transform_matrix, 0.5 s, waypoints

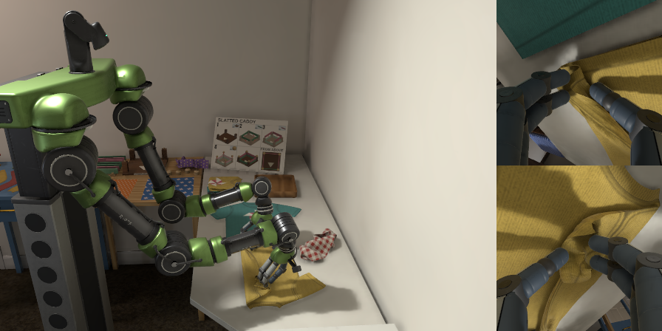R 560 19 33, -42 -6 -91, -63 -70 33, 21, tips 0 -20 146, 12 18 147, -12 18 147. L 476 239 29, -47 -7 -88, 82 -39 -41, 20, tips 0 20 146, 12 -18 147, -12 -17 147. Base. Camera 594 -1108 914, -8 92 -38, 100 9 0
right matrix: 0.657 -0.627 -0.419 0.560 -0.708 -0.704 -0.056 0.019 -0.260 0.333 -0.906 0.033; gripper: 0.021; thumb: 0.000 -0.020 0.146; index: 0.012 0.018 0.147; middle: -0.012 0.018 0.147
left matrix: 0.320 0.824 -0.468 0.476 0.917 -0.393 -0.065 0.239 -0.238 -0.409 -0.881 0.029; gripper: 0.020; thumb: 0.000 0.020 0.146; index: 0.012 -0.018 0.147; middle: -0.012 -0.017 0.147
base: 0.000 0.000 0.000

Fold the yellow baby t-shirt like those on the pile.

right matrix: 0.659 -0.644 -0.387 0.568 -0.713 -0.699 -0.051 0.019 -0.238 0.310 -0.921 0.043; gripper: 0.029; thumb: 0.000 -0.024 0.146; index: 0.012 0.023 0.147; middle: -0.012 0.023 0.147
left matrix: 0.326 0.843 -0.429 0.484 0.920 -0.388 -0.062 0.240 -0.219 -0.374 -0.901 0.039; gripper: 0.030; thumb: 0.000 0.025 0.146; index: 0.012 -0.023 0.147; middle: -0.012 -0.023 0.147
